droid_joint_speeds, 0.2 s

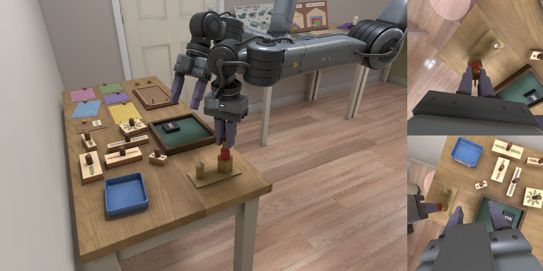R joints 13 -6 -8 99 14 -84 -23, 586 -155 161, 47 11 -87, 29 -96 4, 60. L joints 37 -15 -13 55 -41 -95 -100, 568 -8 97, 0 0 -100, 35 -94 0, 17. Torso joints 630. Base. Camera 976 437 463, -52 -69 -50, -79 62 -3

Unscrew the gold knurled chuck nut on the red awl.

[0.00, 0.00, 0.00, 0.00, 0.00, 0.00, 0.00, 0.36, -0.16, -0.01, -0.13, 0.24, 0.89, -0.05, 1.25, 1.00, 0.000, 0.000, 0.000, 0.00]
